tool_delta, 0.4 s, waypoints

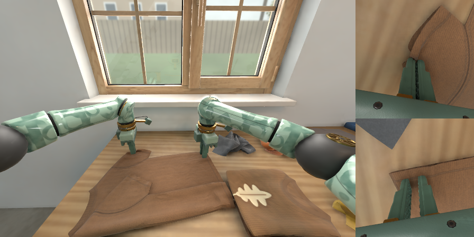R 112 363 400, 0 100 0, 22 0 -97, 12. L -203 366 422, 1 100 0, 20 0 -98, 1. Base. Head 0 26. Camera 1161, 0 44 90, 100 0 0

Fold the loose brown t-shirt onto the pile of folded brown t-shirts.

R497502497500500500523 L500500504499500500499 B500500500
